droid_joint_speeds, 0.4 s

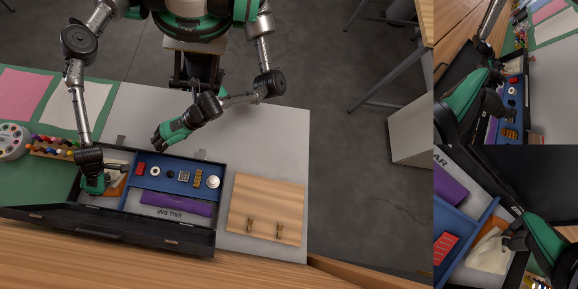R joints 103 17 -123 43 97 -62 30, 681 -229 865, -32 -18 -93, 94 -13 -30, 0, tips 15 41 125, 18 53 126, 6 45 62, -10 43 56, -22 42 51. L joints 62 25 -38 98 70 -80 -17, 533 9 999, 6 -13 -99, -39 91 -15, 69, tips 15 -5 125, 21 -89 126, 4 -89 125, -13 -90 122, -28 -92 108. Torso joints 234. Base. Camera 789 183 1687, -35 -3 -94, -12 99 1

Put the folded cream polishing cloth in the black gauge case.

[0.08, 0.16, -0.02, 0.36, -0.29, 0.07, 0.79, 1.00, 0.000, 0.000, 0.000, 0.000, 0.000, 0.000, 0.000, 0.000, 0.000, 0.000, 0.000, 0.000, 0.000, 0.000, 0.000, 0.00, 0.00, 0.00, 0.00, 0.00, 0.00, 0.00, 0.27, 0.000, 0.000, 0.000, 0.000, 0.000, 0.000, 0.000, 0.000, 0.000, 0.000, 0.000, 0.000, 0.000, 0.000, 0.000, -0.001, 0.000, 0.000, 0.000]
